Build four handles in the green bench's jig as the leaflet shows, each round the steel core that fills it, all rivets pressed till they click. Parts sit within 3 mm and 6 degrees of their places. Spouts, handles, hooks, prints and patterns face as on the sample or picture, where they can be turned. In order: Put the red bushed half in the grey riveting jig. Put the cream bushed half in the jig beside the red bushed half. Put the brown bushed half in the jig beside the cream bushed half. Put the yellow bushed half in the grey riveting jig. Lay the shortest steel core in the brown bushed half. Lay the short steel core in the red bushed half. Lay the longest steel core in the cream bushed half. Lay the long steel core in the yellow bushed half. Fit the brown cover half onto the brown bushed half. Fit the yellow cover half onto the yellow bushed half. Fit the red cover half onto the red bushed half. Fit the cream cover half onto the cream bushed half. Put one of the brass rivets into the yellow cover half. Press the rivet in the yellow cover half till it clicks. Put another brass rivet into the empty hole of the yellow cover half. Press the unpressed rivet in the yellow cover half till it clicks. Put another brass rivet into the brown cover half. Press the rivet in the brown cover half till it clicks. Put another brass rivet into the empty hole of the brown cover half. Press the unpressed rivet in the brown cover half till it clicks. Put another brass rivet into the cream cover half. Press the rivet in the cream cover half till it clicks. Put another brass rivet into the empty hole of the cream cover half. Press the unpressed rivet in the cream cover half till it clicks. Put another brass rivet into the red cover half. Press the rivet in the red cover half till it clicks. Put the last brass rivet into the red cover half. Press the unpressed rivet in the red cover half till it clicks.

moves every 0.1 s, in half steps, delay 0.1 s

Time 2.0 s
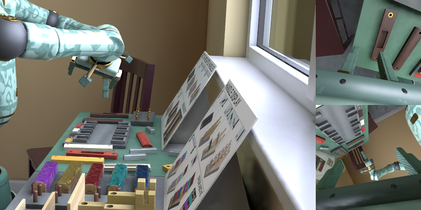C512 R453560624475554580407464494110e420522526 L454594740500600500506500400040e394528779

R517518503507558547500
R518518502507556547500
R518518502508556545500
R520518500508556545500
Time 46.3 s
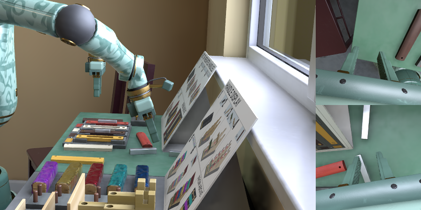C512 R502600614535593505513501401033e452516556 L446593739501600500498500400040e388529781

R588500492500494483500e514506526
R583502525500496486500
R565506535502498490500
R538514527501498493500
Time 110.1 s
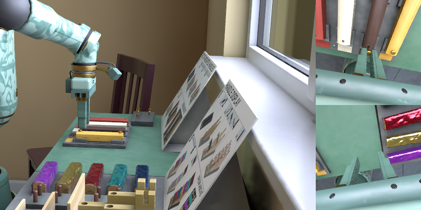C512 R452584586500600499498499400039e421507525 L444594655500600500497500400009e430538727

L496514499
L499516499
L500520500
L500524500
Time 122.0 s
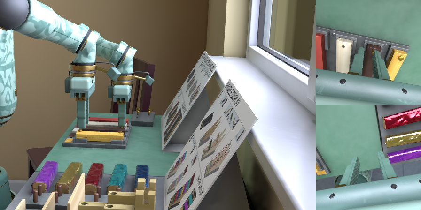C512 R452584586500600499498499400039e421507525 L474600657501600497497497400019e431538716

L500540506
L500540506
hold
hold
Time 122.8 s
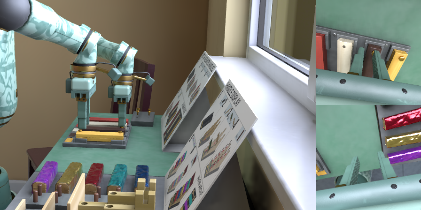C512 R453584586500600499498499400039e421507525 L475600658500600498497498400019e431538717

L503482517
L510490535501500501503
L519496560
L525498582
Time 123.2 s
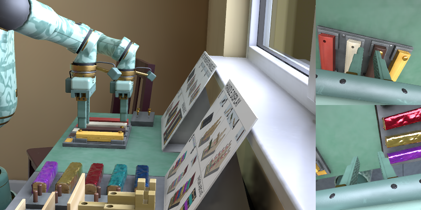C512 R453584586500600499498499400039e421507525 L476597663500600499497499400022e431536719

L527500596
L529500601
L530500602
L530500602
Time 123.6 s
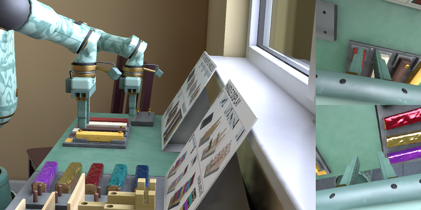C512 R452584586500600499498499400039e421507525 L482597683500600499497499400022e429536732

L530500602
L530500602
L529500601501498499500
L529502601
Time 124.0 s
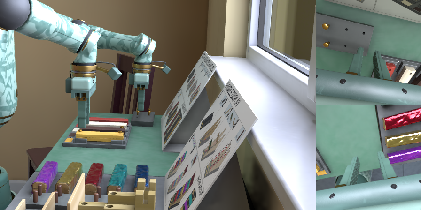C512 R452584586500600499498499400039e421507525 L489597705500600499497499400022e427535741

L527504594
L523506581
L515510555
L508512531
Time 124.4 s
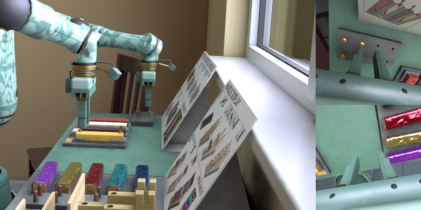C512 R453584586500600499498499400039e421507525 L494598724500600499498499400022e425533745

L504508513
hold
hold
hold
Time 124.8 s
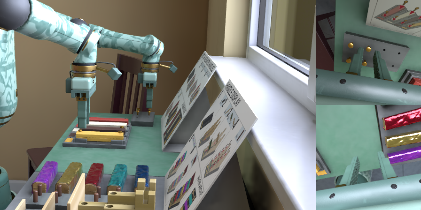C512 R453584586500600499498499400039e421507525 L495600727500600499498499400022e425534744

hold
hold
hold
L499498499
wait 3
L500510500
L499520501
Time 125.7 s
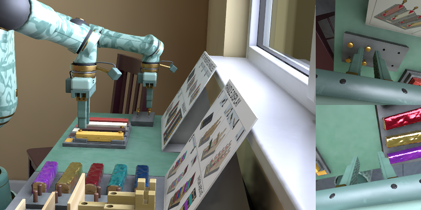C512 R452584586500600499498499400039e421507525 L495599726501600500498500400022e425534745

L499524501
L500520500
L500512500
hold
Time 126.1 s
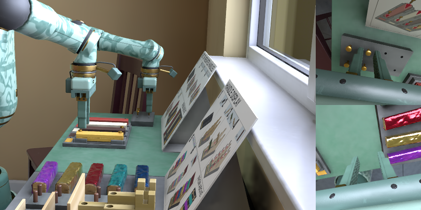C512 R453584586500600499498499400039e421507525 L495604727500600500498500400022e425535743

L499500501499500501500
L497500500499500501478
hold
hold
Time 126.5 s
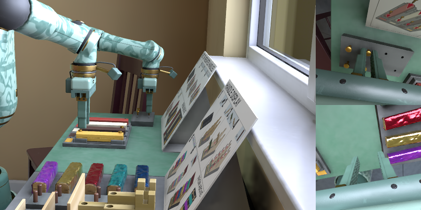C512 R453584586500600499498499400039e421507525 L495605727500600499498499400010e426536742

L500498500
L500496500
L500488500
L499474499
L497456497
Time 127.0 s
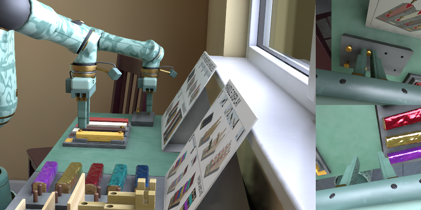C512 R453584586500600499498499400039e421507525 L495604727500600499498499400010e426535743

L493442493
L478444474
L458454454
L441474437
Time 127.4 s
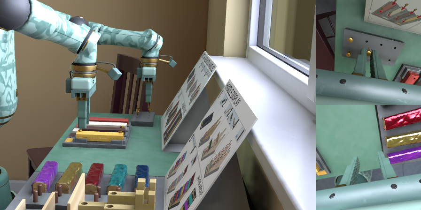C512 R453584586500600499498499400039e421507525 L493593724500600499498499400010e424532748

L431490427
L427498420
L426500419
L426502419
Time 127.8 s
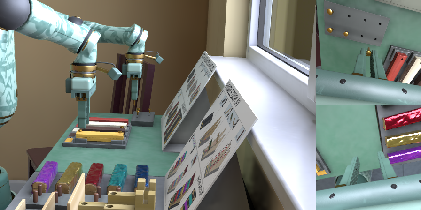C512 R452584586500600499498499400039e421507525 L480589710501600499498499400010e421532753

L426500419
L426500419
L426500419
L426502419500500500500
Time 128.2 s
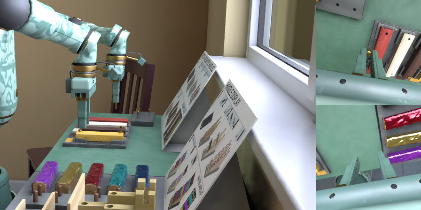C512 R452584586500600499498499400039e421507525 L465589693500600499498499400010e422533752

L429502421
L436506429
L443512439
L462516459
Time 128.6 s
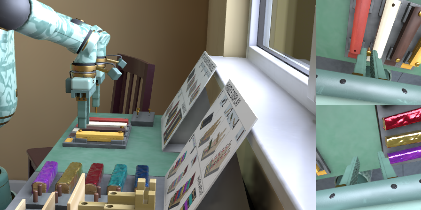C512 R452584586500600499498499400039e421507525 L450590676500600500498500400010e425534745

L480516477
L492512491
hold
hold
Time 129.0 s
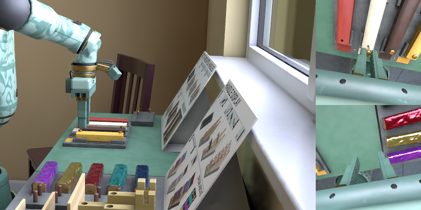C512 R453584586500600499498499400039e421507525 L444594670500600500498500400010e426536741

hold
hold
L500504503
L499510504
L497514503
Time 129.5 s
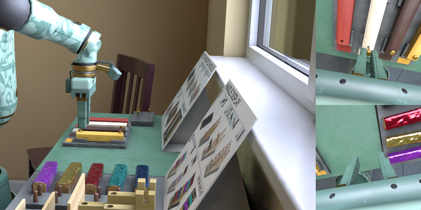C512 R452584586500600499498499400039e421507525 L444594671500600500498500400010e426537741

L499516501
L500520500
L499524501
L499522501
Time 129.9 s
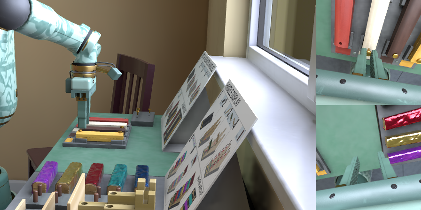C512 R452584586500600499498499400039e421507525 L444598671500600500498500400010e424539741

L499516501
L500508500
hold
hold
L500502500500502500510
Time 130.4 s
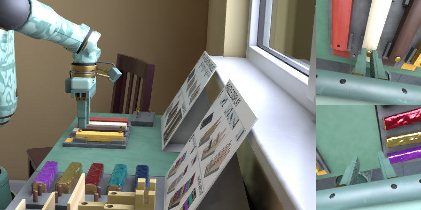C512 R452584586500600499498499400039e421507525 L444601671500600499498499400010e423541741

L500502500500502500509
hold
hold
L499494501
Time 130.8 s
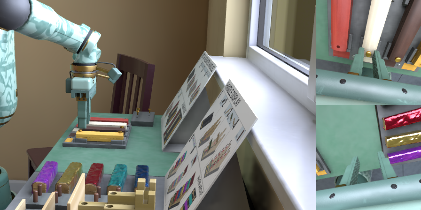C512 R452584586500600499498499400039e421507525 L444602671500600500497500400019e423541741

L499488501e497500503
L500486503
L500490508
L498496516
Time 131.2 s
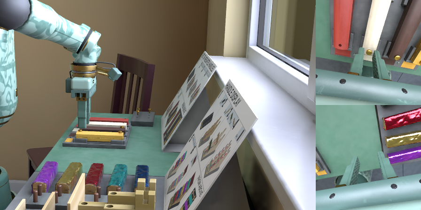C512 R452584586500600499498499400039e421507525 L444600672500600499497499400019e423541741

L498502518
L500510514
L500516506
L500522503
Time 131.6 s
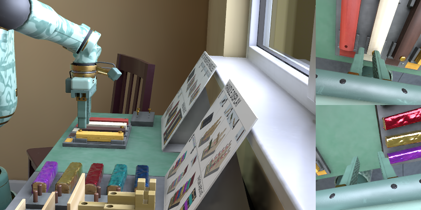C512 R452584586500600499498499400039e421507525 L444600674500600499497499400019e422541744

L500528503
L500530503
hold
L499530504
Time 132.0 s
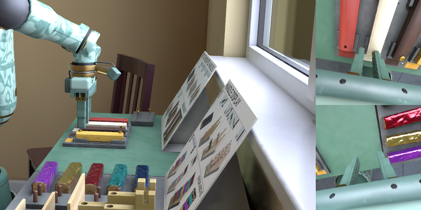C512 R452584586500600499498499400039e421506525 L444600674501600498497498400019e421542744

hold
hold
L500512503
L500496503
L500486503
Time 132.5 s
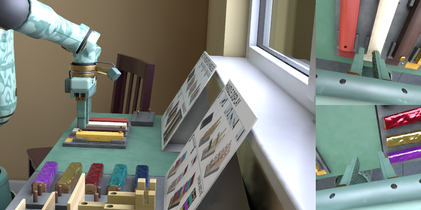C512 R452584586500600499498499400039e421507525 L444600674500600498497498400019e421542744

L501480504
L511484517
L525492534500500500503
L545496557
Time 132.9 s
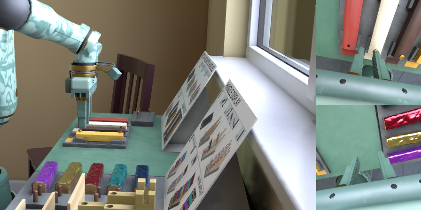C512 R452584586500600499498499400039e421507525 L445597676500600499497499400019e422539745

L557498576
L564498586
L567498588
L568500590501498499500e484498524
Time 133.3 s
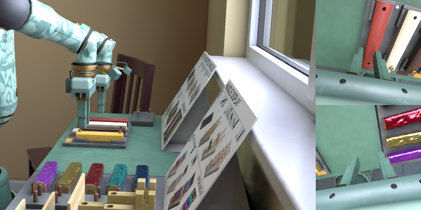C512 R452584586500600499498499400039e421507525 L457597691500600499497499400022e419537753

L568500590
L568500590
L568500587
L563504581
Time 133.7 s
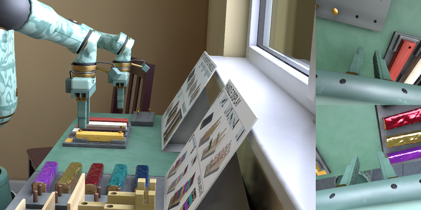C512 R452584586500600499498499400039e421507525 L472597710500600499498499400022e416535757

L556506571
L539508551
L524510530
L510508513
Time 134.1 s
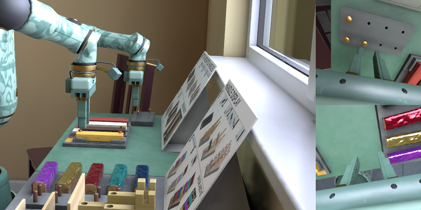C512 R453584586500600499498499400039e421507525 L483598725500600499498499400022e418535756

hold
hold
hold
L499510499
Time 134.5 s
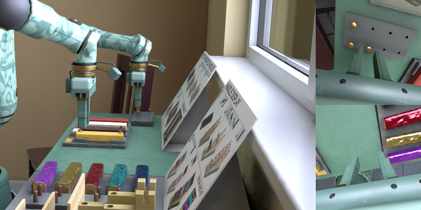C512 R452584586500600499498499400039e421507525 L485599727500600499498499400022e418535755

L501520499
L501524499
L499520499
L497512500
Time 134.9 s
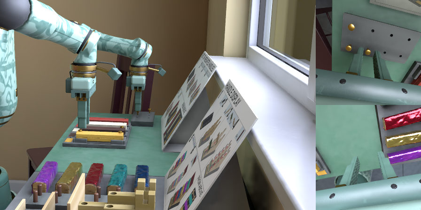C512 R453584586500600499498499400039e421507525 L485603727500600499498499400022e418537754

hold
hold
L500498500500500500478
hold
hold
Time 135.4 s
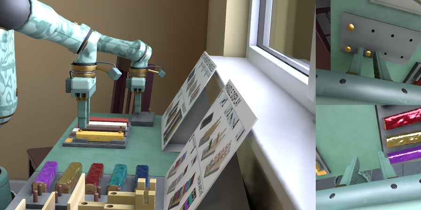C512 R452584586500600499498499400039e421507525 L485604727500600500498500400020e418537754

hold
L500498500
L500486500
L499472499
L499452496
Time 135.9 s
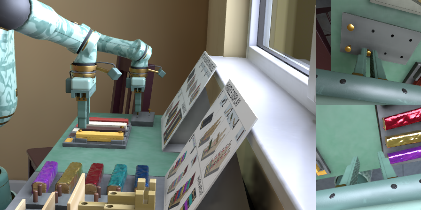C512 R452584586500600499498499400039e421507525 L485604727500600499498499400009e418537754

L496440487
L492444460
L487458429
L484476406
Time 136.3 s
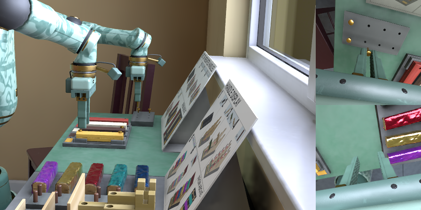C512 R452584586500600499498499400039e421507525 L484593723501600499498499400009e419532756

L481492395
L480498391
L480500391
L480500391
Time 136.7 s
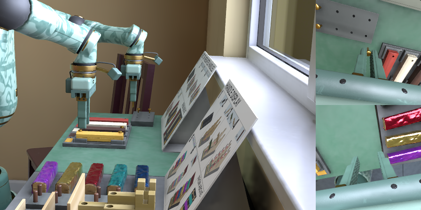C512 R452584586500600499498499400039e421507525 L480590701500600500498500400009e424531748

L480500391
L483506399
L485512414
L489516440
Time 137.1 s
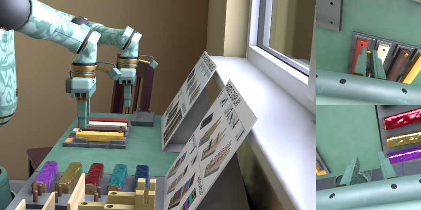C512 R452584586500600499498499400039e421507525 L476590679500600500498500400009e430532735

L492516469
L496512487
hold
hold
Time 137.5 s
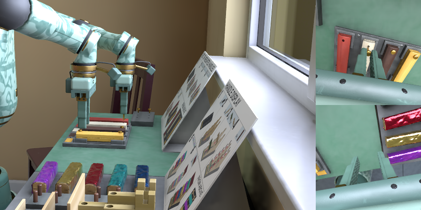C512 R452584586500600499498499400039e421507525 L475594670500600500498500400009e431534728

hold
hold
hold
L500498503
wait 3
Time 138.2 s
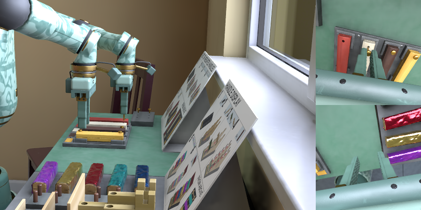C512 R452584586500600499498499400039e421507525 L475594670500600499498499400009e431534728

L497504500494502500500
L497508500492502500500
L497514500493500501500
L499518499
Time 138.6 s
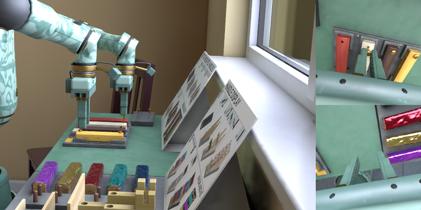C512 R452584586500600499498499400039e421507525 L475595670500600496497496400009e430535729

L500520500
L500522500
L500522500
L500518500
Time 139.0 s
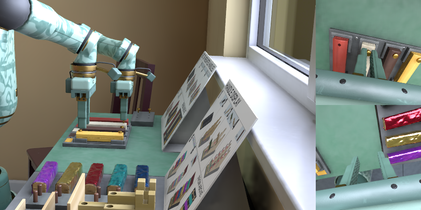C512 R452584586500600499498499400039e421507525 L475599670499600495497495400009e429538729

L500510500
hold
hold
L499502501500500500510
hold
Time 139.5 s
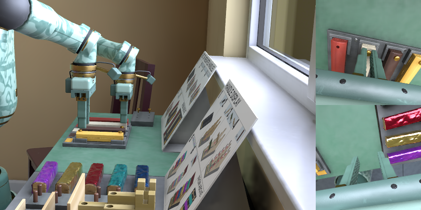C512 R452584586500600499498499400039e421507525 L475601670500600495497495400009e429539728

hold
hold
L499498499
L499492499504500499500
L499486501507500499500
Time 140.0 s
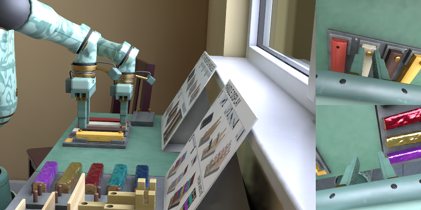C512 R452584586500600499498499400039e421507525 L475601670500600495497495400019e428539728

L499486507
L501490513503500500500
L500500517503500500500
L500506517
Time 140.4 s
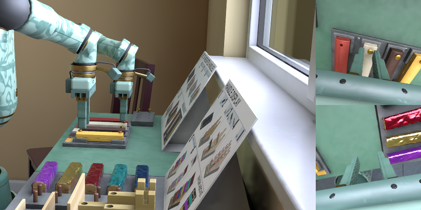C512 R452584586500600499498499400039e421507525 L475599671500600499497499400019e429537729

L498514510
L500518503
L500524503
L500530503
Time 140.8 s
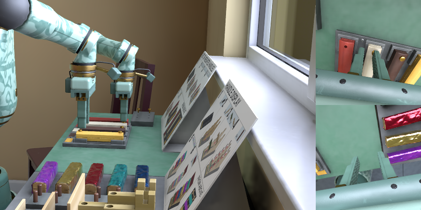C512 R452584586500600499498499400039e421507525 L475600673501600499497499400019e429538730

hold
L499530504
hold
hold
L499536504
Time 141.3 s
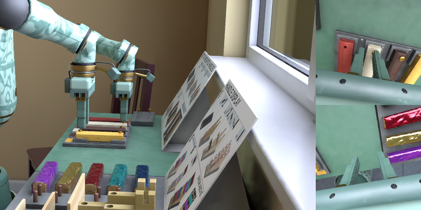C512 R452584586500600499498499400039e421507525 L475600673501600498497498400018e428538730

L499540504
L499540504
hold
hold
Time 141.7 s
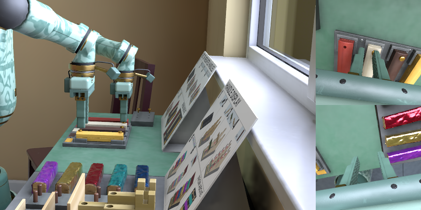C512 R452584586500600499498499400039e421507525 L475600673501600497497497400018e428538730

L500518506
L500498506
L500486503
L501478504
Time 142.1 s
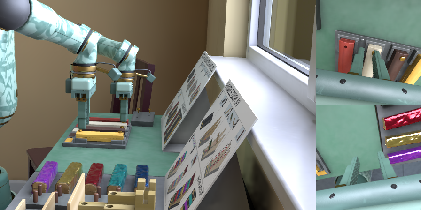C512 R453584586500600499498499400039e421507525 L475600674500600498497498400019e429538730

L504482518
L512492541500500500503
L522498571
L529498592
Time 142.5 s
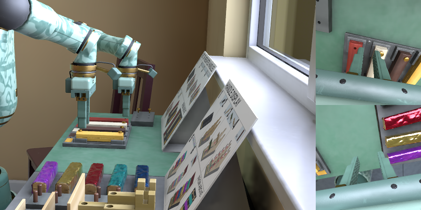C512 R453584586500600499498499400039e421507525 L477597680500600499497499400022e429536733

L533498602
L533500605
L534500609
L534500609
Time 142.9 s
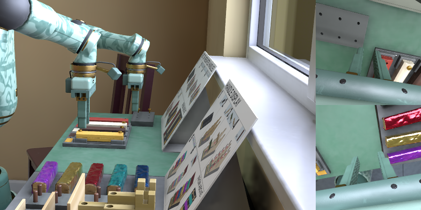C512 R452584586500600499498499400039e421507525 L484597702500600499497499400022e425535743

L536500608
L534500606503498500500
L531502601
L527506588
